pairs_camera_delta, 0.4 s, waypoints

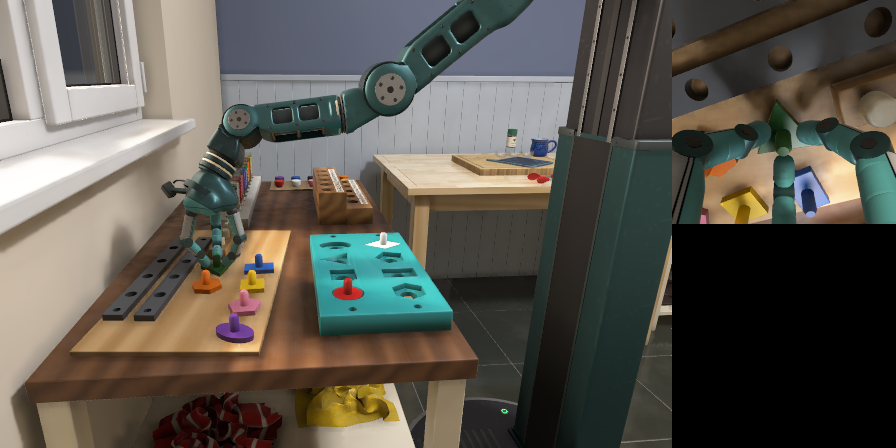R -221 60 847, -1 95 31, 76 -20 62, 25, tips 0 -21 152, 18 10 152, -18 10 152. Base. Camera 1154, 1 -95 -31

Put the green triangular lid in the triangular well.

position x=+0 y=+1 z=+1 rotation rx=+0.0 ry=+0.0 rz=+0.1 grip=-7 thumb thumb_x=+0 thumb_y=+3 thumb_z=+0 index index_x=-3 index_y=-2 index_z=+0 middle middle_x=+4 middle_y=-2 middle_z=+0 | base forward=+0 left=+0 turn_left=+0.0
